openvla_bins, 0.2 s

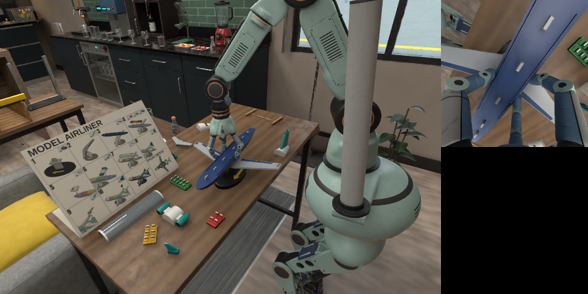R 19 25 943, 11 87 48, -86 -16 48, 56, tips 0 -44 147, 25 21 145, -25 20 145. Base. Camera 631, -5 -84 -54

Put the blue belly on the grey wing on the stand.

128 128 128 128 128 128 136 128 116 130 141 136 130 115 136 130 128 128 128
